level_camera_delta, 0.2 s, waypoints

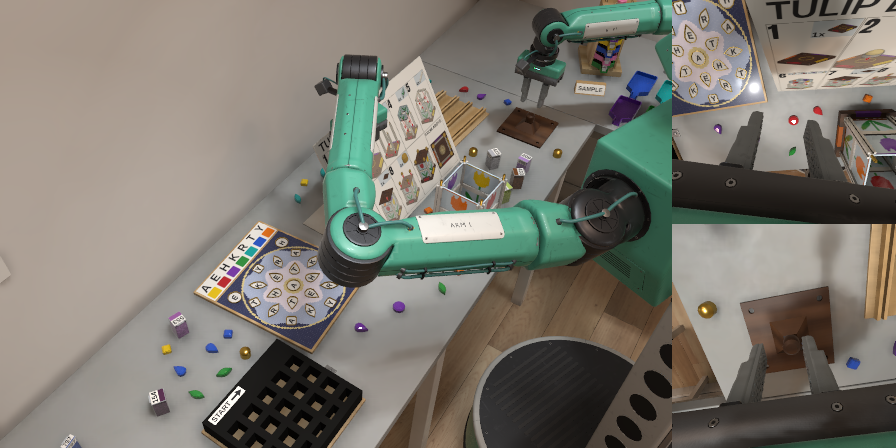R 505 1057 1436, 0 100 -1, -81 1 58, 35. L 38 913 1034, 0 100 -1, 77 1 64, 40. Base. Camera 1176, -1 73 68, 100 1 0

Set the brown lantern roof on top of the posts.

R506501509500500500500 L500500500 B500500500
